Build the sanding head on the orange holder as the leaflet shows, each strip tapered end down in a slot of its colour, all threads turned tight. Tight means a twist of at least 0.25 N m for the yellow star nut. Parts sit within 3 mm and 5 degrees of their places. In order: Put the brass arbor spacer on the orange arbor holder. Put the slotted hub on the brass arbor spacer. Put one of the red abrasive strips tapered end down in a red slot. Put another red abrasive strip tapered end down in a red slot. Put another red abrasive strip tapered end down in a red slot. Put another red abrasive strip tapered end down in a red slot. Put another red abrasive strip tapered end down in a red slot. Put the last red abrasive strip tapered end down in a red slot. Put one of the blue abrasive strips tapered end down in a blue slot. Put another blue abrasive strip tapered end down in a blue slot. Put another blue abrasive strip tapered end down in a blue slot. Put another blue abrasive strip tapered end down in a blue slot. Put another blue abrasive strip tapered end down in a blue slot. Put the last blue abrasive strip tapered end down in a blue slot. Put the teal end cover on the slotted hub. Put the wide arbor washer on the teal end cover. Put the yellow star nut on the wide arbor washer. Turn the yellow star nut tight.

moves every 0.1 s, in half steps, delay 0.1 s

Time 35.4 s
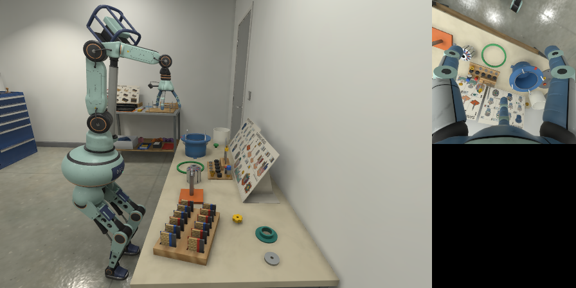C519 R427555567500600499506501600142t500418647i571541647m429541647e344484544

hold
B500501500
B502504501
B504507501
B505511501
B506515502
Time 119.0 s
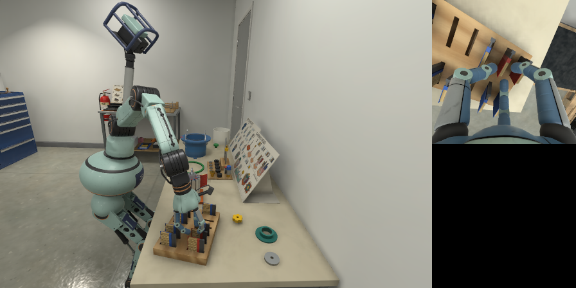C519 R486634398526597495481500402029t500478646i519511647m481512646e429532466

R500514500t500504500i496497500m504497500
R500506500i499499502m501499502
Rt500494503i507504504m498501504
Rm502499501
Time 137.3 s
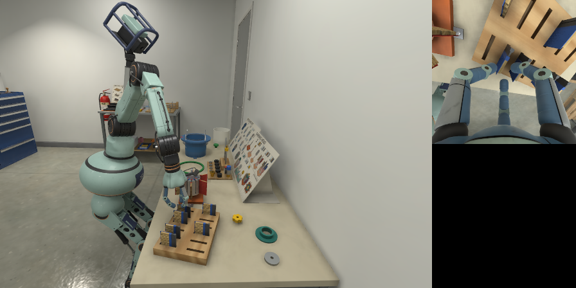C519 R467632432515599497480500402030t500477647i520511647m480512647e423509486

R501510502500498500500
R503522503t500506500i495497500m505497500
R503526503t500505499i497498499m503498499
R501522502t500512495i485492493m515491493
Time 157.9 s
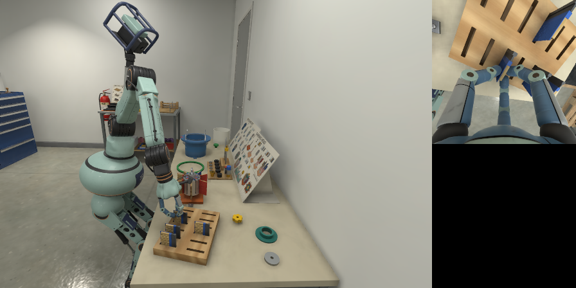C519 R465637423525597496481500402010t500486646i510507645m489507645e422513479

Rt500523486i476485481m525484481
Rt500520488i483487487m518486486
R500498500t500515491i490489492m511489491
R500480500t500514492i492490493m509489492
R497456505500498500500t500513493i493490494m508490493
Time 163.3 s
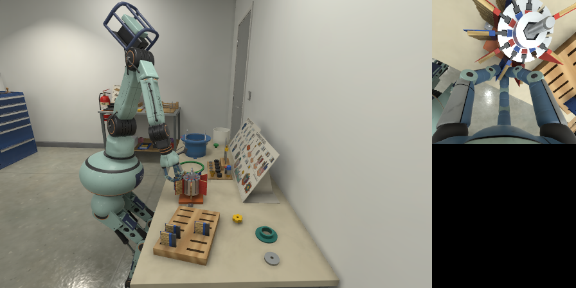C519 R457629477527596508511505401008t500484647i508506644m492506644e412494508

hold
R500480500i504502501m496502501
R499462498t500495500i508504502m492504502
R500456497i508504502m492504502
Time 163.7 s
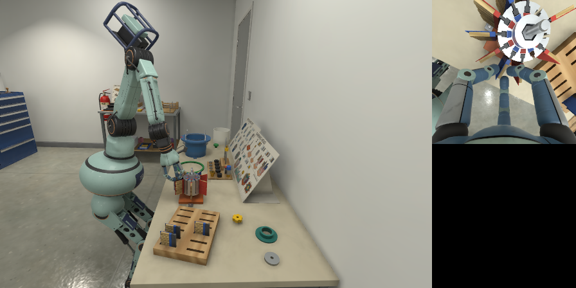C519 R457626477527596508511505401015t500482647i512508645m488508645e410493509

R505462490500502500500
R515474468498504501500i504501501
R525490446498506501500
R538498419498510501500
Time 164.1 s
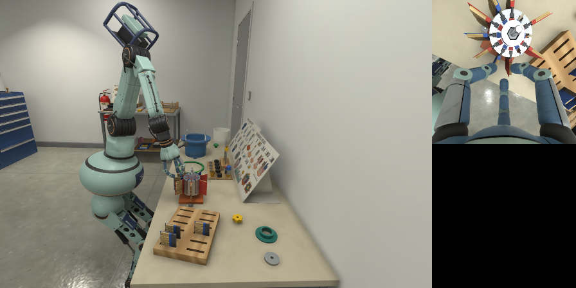C519 R459619472527596506509504401029t500477647i519511646m481511646e406491512

R546502398498514501500m499500500
R550508390498514501500i500501500
R551514389496514501500
R550522387496516501500
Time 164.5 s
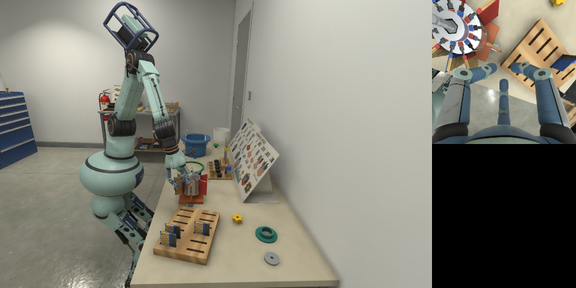C519 R469620450526596503500504400030t500477647i520511647m480511646e414497500

R551528389497516500500
R551532389497514500500
R550532393496514498500
R544530405496512498500
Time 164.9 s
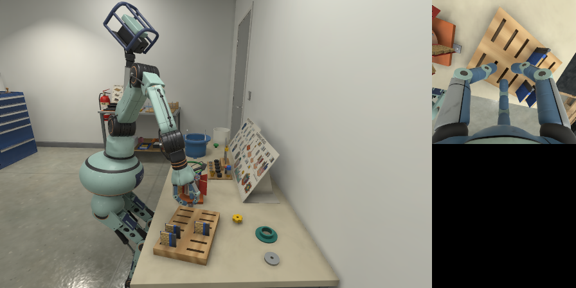C519 R480626425525597499488502401030t500477647i519512647m480511646e423510485

R538524422496510498500
R526518442497508500500
R517512464497506500500
R508506482
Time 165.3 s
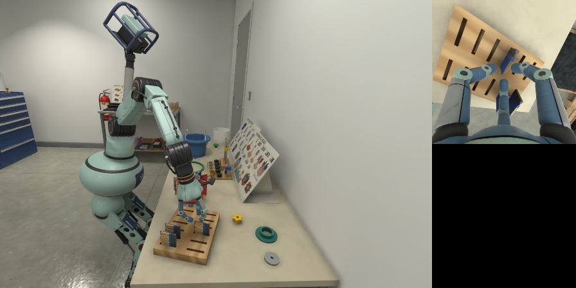C519 R487631409525597496481501402030t500477647i519512647m480511646e429524474

hold
hold
hold
R502512499
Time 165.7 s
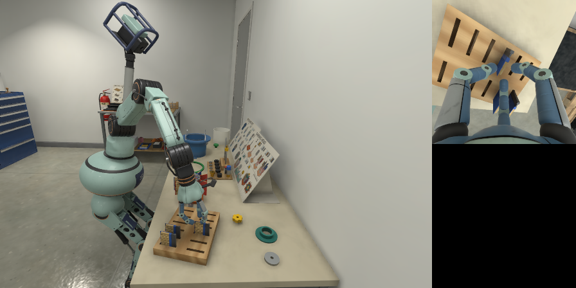C519 R488631408525597495481500402030t500477647i520512647m480511646e429526473

R502526496t500506500i495497500m505497500
R500528497500498500500t500505499i497498499m503498499
R500524500t500511495i486491493m514492493
R500514500t500505500i496497500m504498500
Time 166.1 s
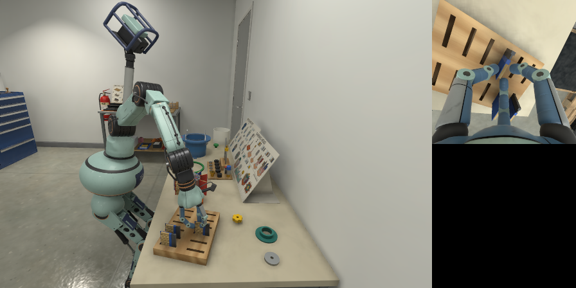C519 R488636407525597495481500402022t500482646i516510646m483509646e430528471

R500506500t500502501
Rt500494502i502501503m494504503
Rt500495501i498499502
Rt500510496i489493494m511493494
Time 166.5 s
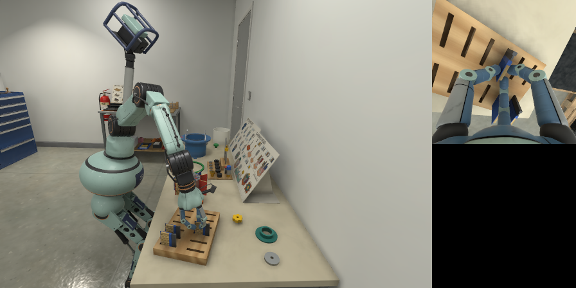C519 R488637408525597495482500402017t500483646i513507646m486508646e431529471

Rt500522489i477487483m525485484
Rt500504500i500500501m502499501
Rt500499501i503500502m495502503
Rt500509496i491492494m507494496
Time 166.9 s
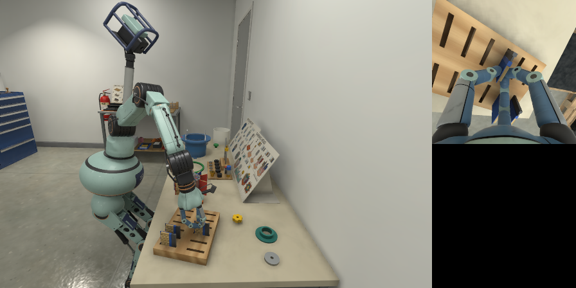C519 R488638408525597495482500402006t500486646i506506645m493506644e431529471

Rt500520488i478485481m520486483
Rt500522486i476484479m524485481
Rt500521488i479485483m519488486
Rt500519489i480486484m519488486
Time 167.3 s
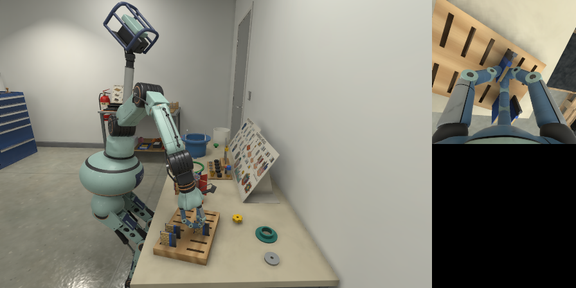C519 R488638408525597495482500402002t500488645i504505643m494505643e431529471

hold
R500496500t500518490m518488486
R500480500i481487485
R501460504498494501500m517489487
R502444520494474505500t500517490
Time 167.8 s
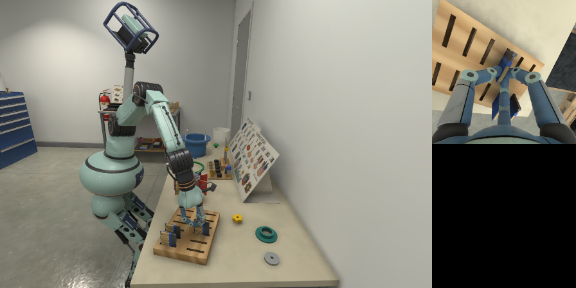C519 R488634408525597495482500402002t500487645i504505644m494505643e430528471

R503436540488450511500i482487486
R505442560482426516500t500517491m516489488
R506452577480406520500
R507458581483398523500i483488486
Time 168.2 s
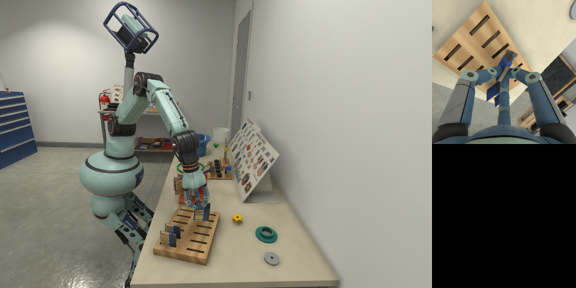C519 R489620420517598494537488408002t500487645i504505644m494505643e429516482

R507458581486396523500
R509456583490394525500t500516491i483488487m515490489
R507456581493392525500i484488487
R507458581497392524500i484489488m514491490
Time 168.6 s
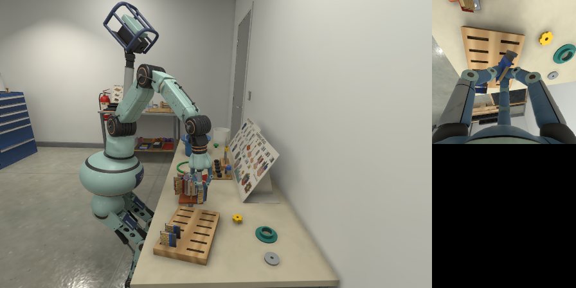C519 R490611438504600494593494464002t500487645i504505644m494505643e429509494

R507460584500394524500t500515492
R507464584503394524500i485489488
R507468581507394523500
R509472580510394523500
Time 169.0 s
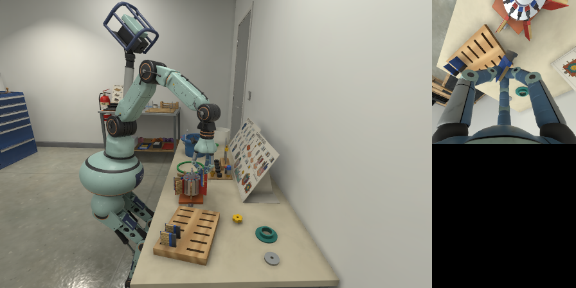C519 R491603456491599494589511544003t500487645i504505644m493505643e429505504

R508478578513396524500
R506486577517400522500i485489489
R508492576520404523500
R507504568518414521500
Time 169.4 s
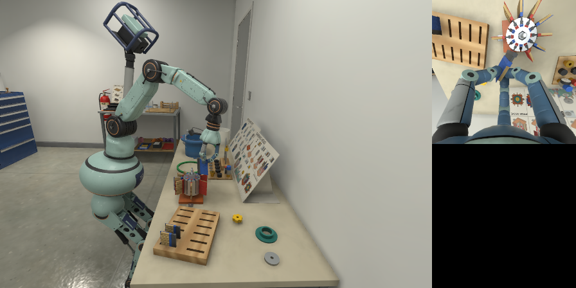C519 R492599471480598493540514591003t500487645i504505644m493505643e430505509

R505516554517430517500
R503528537512452511500m513491491
R502538520508474506500t500514492
R499538508504490502500
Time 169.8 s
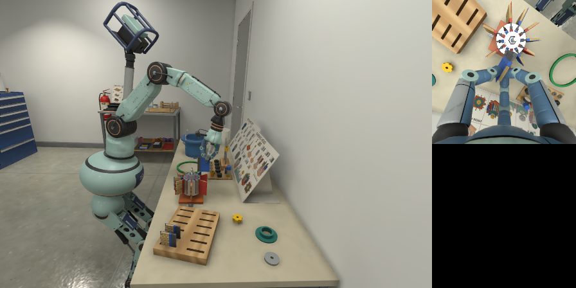C519 R493603482473596493494506600003t500487645i505505644m493505643e434507513

R500532503
R500520500500500500500i486489489
hold
hold
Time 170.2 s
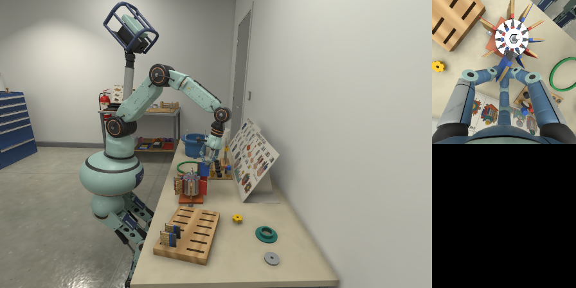C519 R493609482472596493491505599003t500487645i505505644m493505643e437509513

hold
R502500499502498499500
R502500496503498497500
R500498494
R500498494500498497500
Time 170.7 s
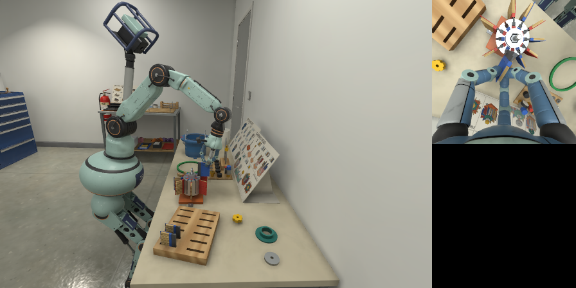C519 R493609482473596494490503599003t500487645i505505644m493505643e436509512

R503500497500498497500
hold
R500500500
hold
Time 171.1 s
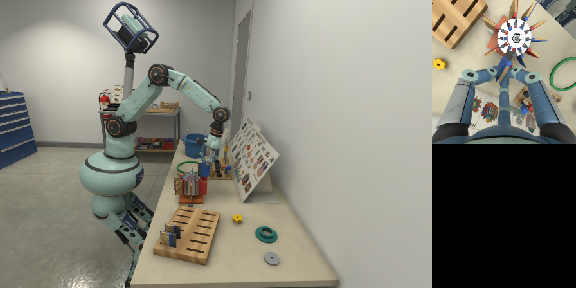C519 R493609481475597494489503599003t500487645i505505644m493505643e436509512

hold
R500500500500502500500
R500502500
R500506500
R500510500
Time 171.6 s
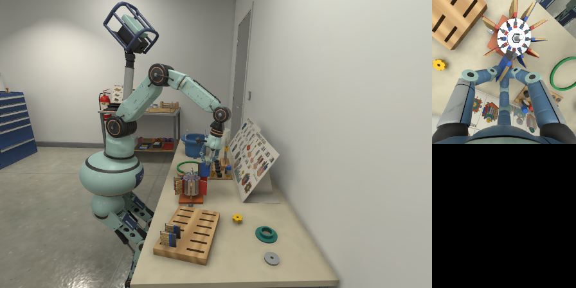C519 R493609481475597494490503599003t500487645i505505644m493505643e436509512

R500512500
R500510500
R500506500
hold
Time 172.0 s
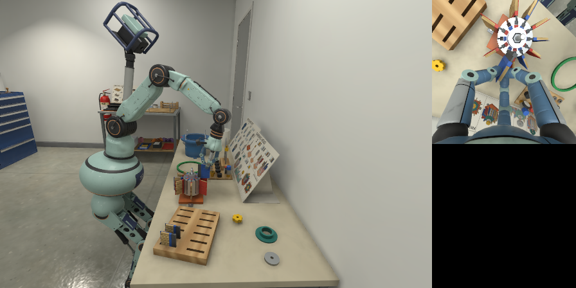C519 R493612481474597494490503599003t500487645i505505644m493505643e437510512

hold
R500516500
R498532501500496500500
R498542501
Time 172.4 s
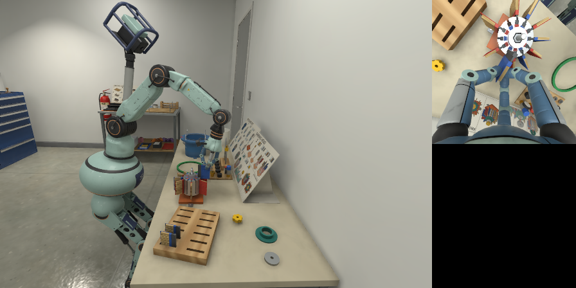C519 R493613481475597494490503599003t500487645i505505644m493505643e437510511

R499548498500498500500
R499548498
R500544500t500511494i489492492m510493493
R500532500t500504498i496497498m504498498
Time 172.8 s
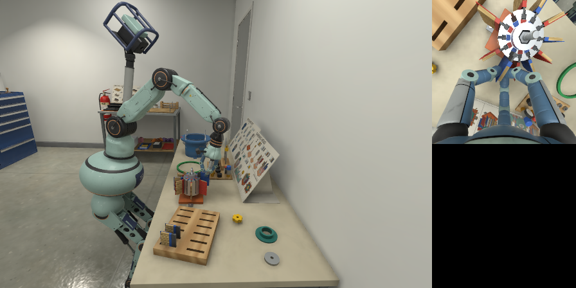C519 R493623481474596494488503599003t500487645i504505644m493505643e441514510

R500522500t500499500i501500500m499501500
R500512500t500497500i503502500m497502500
Rt500497500
hold
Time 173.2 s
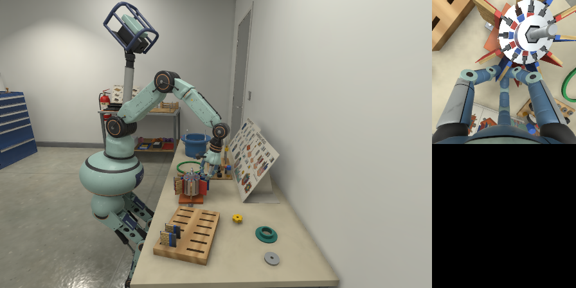C519 R493629481474596494488503599007t500485646i506506644m492506644e443516510

Ri502500500
Ri505502501m497501501
R500496500i507502502m496502502
R499478498t500499501m495502503
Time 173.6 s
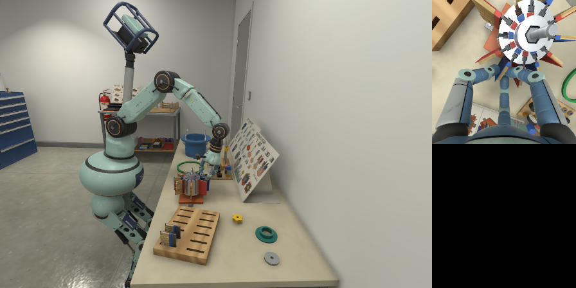C519 R493629481475597494488503599011t500483646i509507644m490507644e443516510

R498458494499506498500t500494501i509503502m492504502
R497440476493526495500i507503501
R494434457489548491500
R491458441485566486500
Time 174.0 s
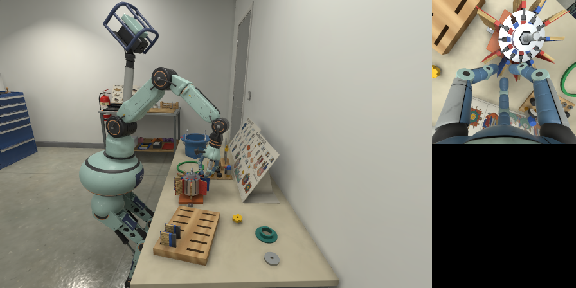C519 R492620479476597494497506600025t500479647i517510646m483510646e439512510

R488486428484578485500
R483506419484592482500
R479516412484602479500
R476520412489604478500
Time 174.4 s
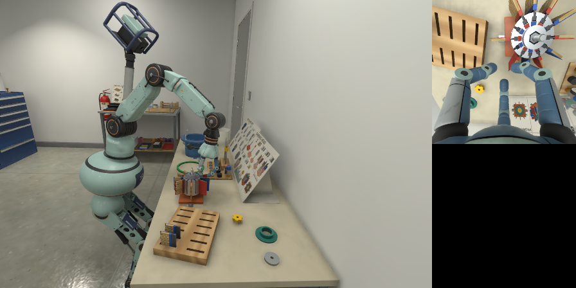C519 R490615463484599494555513582030t500477647i520511647m481511646e434509504

R475522410490608477500
R470522412494606478500
R466520413497608479500
R465520414500608479500
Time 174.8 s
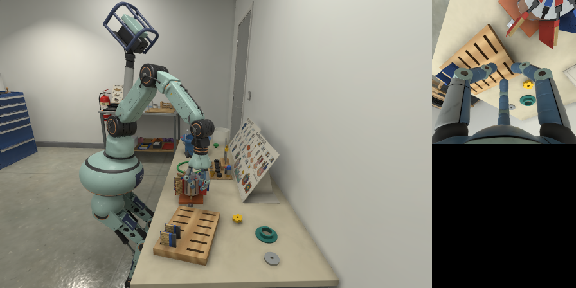C519 R485620444497600495599504516030t500477647i520511647m481511646e431510495

R462520417503606479500
R456520416507606478500
R453520419510606478500
R450522422513606478500
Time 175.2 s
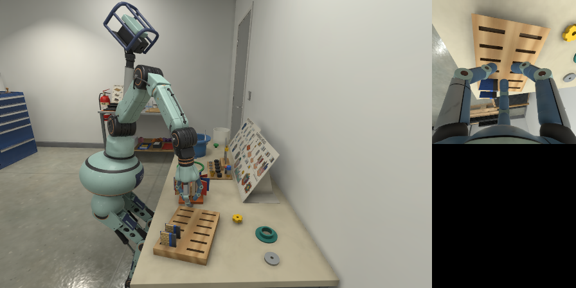C519 R476624425509599495578490439030t500477647i520511647m481511646e426512485

R450522424516602478500
R452522430518592481500
R458520443517578485500
R470514460511556488500
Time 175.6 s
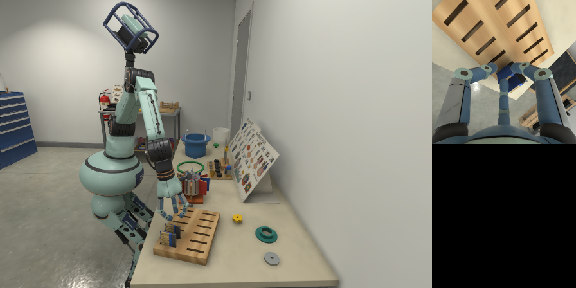C519 R466629409521598496511493401030t500477647i520511647m481511646e421516474

R480508475506534492500
R489504488505516496500
R497502497502504499500
hold
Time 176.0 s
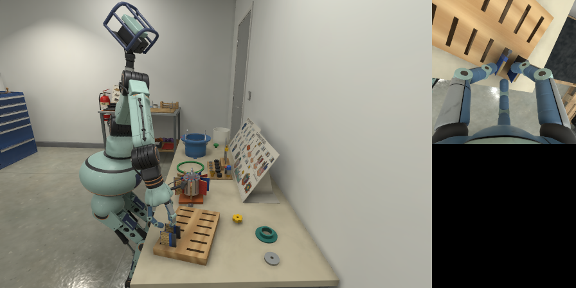C519 R461631402526597495481500402030t500477647i520511647m481511646e418518470

R501500502
hold
hold
R500512503
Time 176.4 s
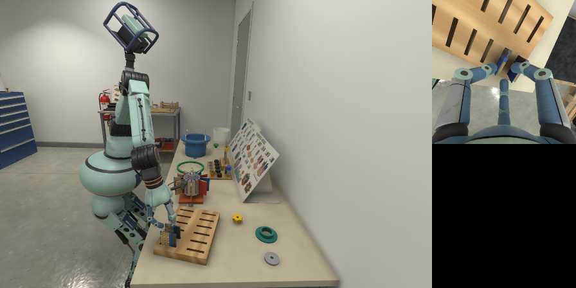C519 R461631402526597495481500402030t500477647i520511647m481511646e418518470

R500526506t500507500i495497500m504497500
R500528503500498500500t500505499i497498499m503498499
R501524502t500512495i486492493m514492493
R500514500t500505500i496498500m504498500
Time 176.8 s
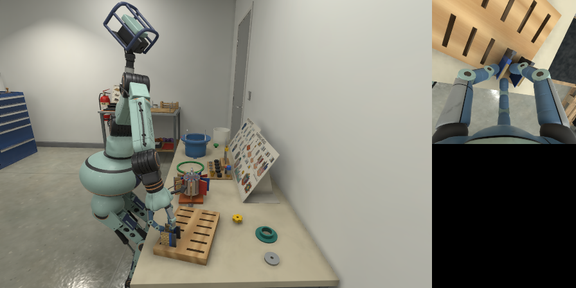C519 R461636403526597495482500402022t500482646i517510646m483510646e419520469

R500506500m501499502
Rt500495502m493503503
Ri498498501
Rt500507497i493495496m507496496
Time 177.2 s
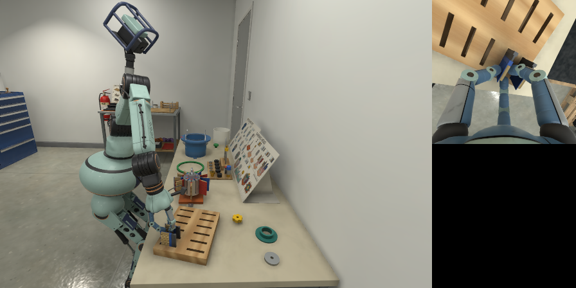C519 R461638403526597495482500402016t500484647i513508646m485508646e419521468

Rt500520491i481488487m522488488
Rt500504501i499499501m503499501
R500496500t500496501i505501502m496502503
R500480500t500508496i494493496m503495498
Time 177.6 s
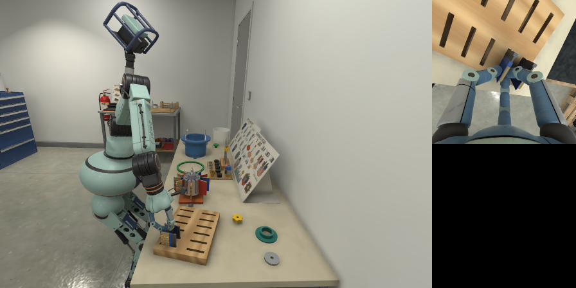C519 R461638403526597495482500402006t500487646i507507645m492507644e419521468

R501460507500496500500t500519489i481487485m517487487
R504438531500480503500t500521488i477486482m522486483
R507426560500462506500i482487486m518488487
R511428586499444508500t500519489i484487487m517489487
